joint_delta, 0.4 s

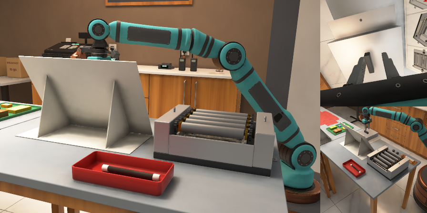R joints 33 35 50 0 95 28, 842 -499 120, 0 0 -100, 87 49 0, 37. Camera 1440 533 296, -66 -73 -21, -75 67 3

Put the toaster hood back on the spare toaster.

R527540456498503474500
